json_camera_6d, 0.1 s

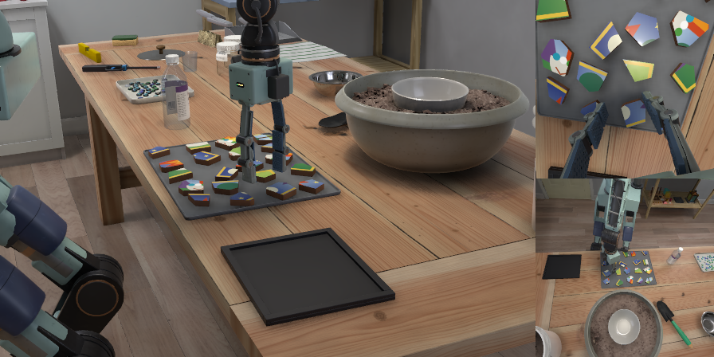R -6 -24 1310, 3 93 36, 71 -28 64, 60. Base. Camera 510, -3 -93 -37
{"arm": {"position": [-0.006, -0.024, 1.310], "rotation": [-0.700, -0.240, 0.673, 0.714, -0.275, 0.644], "gripper": 0.060}, "base": [0.000, 0.000, 0.000]}

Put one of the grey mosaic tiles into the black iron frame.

{"arm": {"position": [0.006, -0.022, 1.309], "rotation": [-0.700, -0.240, 0.672, 0.713, -0.275, 0.645], "gripper": 0.062}, "base": [0.000, 0.000, 0.000]}
